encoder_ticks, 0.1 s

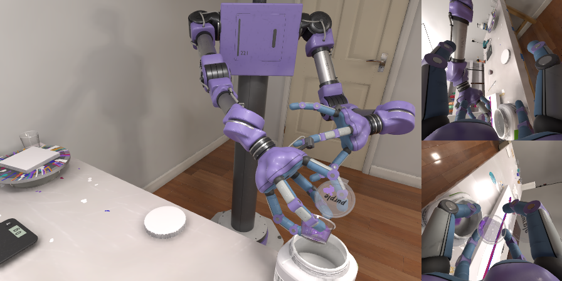R joints 60 -11 30 52 -52 26, 928 49 233, 61 60 -51, 79 -51 35, 76, tips 0 -47 179, 47 0 179, 0 48 179, -47 0 179. L joints 28 10 81 122 -116 27, 642 86 276, 5 -96 -28, -87 9 -48, 195, tips 0 110 179, 110 0 179, 0 -111 179, -110 0 179. Camera 1407 -180 637, -90 -2 -43, -2 100 1
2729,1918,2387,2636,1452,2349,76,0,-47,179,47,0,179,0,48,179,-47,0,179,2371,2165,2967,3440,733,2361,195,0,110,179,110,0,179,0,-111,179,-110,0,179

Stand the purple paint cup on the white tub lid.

2678,1944,2494,2666,1351,2494,60,0,-47,179,47,0,179,-17,26,171,-25,16,169,2371,2165,2967,3440,733,2361,195,0,110,179,110,0,179,0,-110,179,-110,0,179
